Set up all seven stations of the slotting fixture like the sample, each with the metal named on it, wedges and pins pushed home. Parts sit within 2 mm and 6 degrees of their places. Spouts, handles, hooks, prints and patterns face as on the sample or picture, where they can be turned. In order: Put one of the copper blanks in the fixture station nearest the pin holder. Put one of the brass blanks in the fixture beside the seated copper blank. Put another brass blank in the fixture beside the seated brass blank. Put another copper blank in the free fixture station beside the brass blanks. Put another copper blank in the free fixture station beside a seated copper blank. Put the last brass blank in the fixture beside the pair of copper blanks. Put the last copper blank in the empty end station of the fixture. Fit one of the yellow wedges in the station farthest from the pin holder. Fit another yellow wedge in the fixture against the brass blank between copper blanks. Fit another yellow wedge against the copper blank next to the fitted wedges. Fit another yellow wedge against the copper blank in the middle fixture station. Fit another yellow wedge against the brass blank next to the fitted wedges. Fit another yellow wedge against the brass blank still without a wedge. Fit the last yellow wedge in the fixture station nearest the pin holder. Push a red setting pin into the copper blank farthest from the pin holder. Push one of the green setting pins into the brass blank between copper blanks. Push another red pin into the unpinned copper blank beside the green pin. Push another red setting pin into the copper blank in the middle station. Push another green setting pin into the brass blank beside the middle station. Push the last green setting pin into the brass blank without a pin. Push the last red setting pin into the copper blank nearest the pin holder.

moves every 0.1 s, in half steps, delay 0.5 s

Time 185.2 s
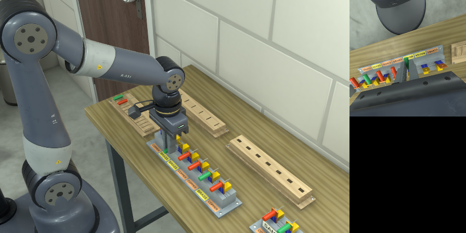C539 R489689449498600498443500582010e430581416

R507500505
R505500503
R502500502
hold
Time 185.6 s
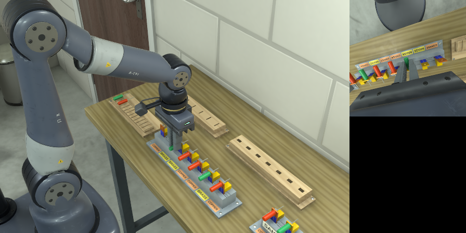C539 R492689452498600498443500582010e434581418

hold
R502500502502500500510
R502500502502500500507
R502500500
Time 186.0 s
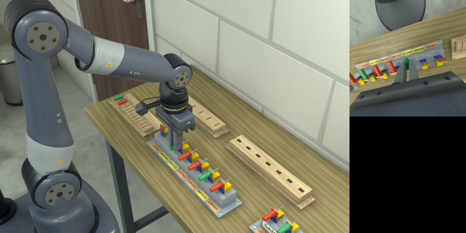C539 R492689452498600498443500582010e435582419

hold
R500494498
R500482498
R497476505
R490480514
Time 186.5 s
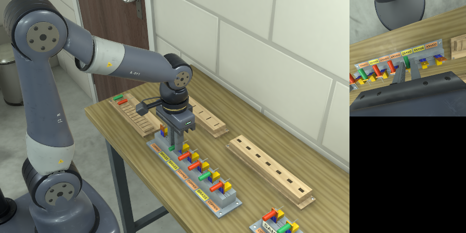C539 R493689452498600499443500583017e435582418

R480488532
R466492555
R455496572
R448502581
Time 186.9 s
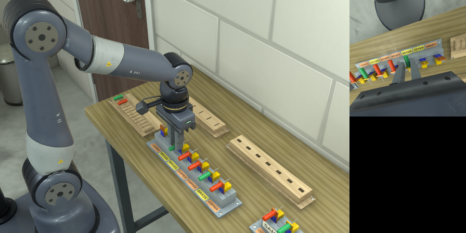C539 R493687452498600499443500582017e434581418

R445506586
R445508588502502500500
R445510588
R445514586502500500500
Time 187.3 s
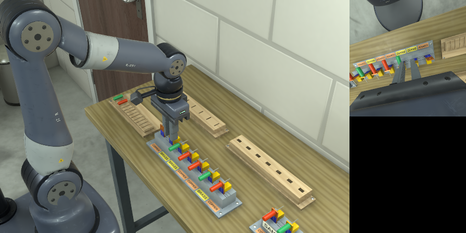C539 R488684459498600499443500582017e432581418

R445514588
R447514587
R447516587
R445518586
